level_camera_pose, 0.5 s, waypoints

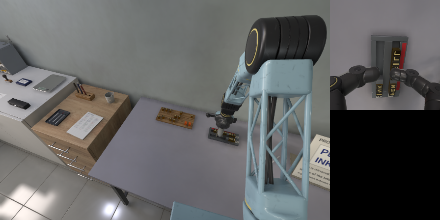R 342 820 602, 5 99 10, 32 -11 94, 16, tips 0 -21 158, 30 124 157, 0 18 160, -30 125 157. Camera 1645, 0 72 69, 100 0 0
R585705400505599510532489594016t500500500i500500500m500500500r500500500

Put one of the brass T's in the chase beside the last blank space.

R556704414504600507531492595016m500499500r500499501
